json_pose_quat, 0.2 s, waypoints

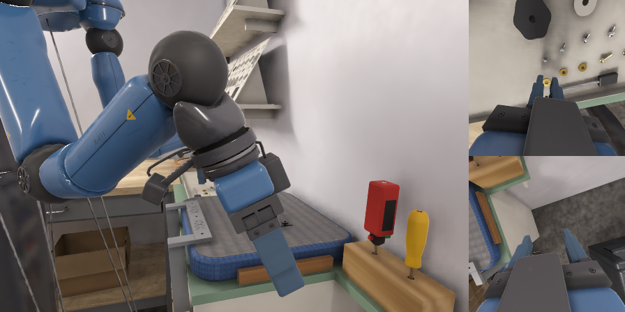R 549 -458 200, 42 4 -91, 10 -99 0, 64. L 378 457 41, 8 -2 -100, -20 -98 1, 17. Base. Camera 491 -733 368, 3 98 -17, 100 -3 1
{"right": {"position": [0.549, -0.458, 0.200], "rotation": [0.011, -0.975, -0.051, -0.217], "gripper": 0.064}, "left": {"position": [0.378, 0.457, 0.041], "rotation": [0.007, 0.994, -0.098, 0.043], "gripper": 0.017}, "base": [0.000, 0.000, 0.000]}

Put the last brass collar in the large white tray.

{"right": {"position": [0.549, -0.459, 0.200]}, "left": {"position": [0.378, 0.459, 0.025], "rotation": [0.003, 0.994, -0.097, 0.043], "gripper": 0.000}}
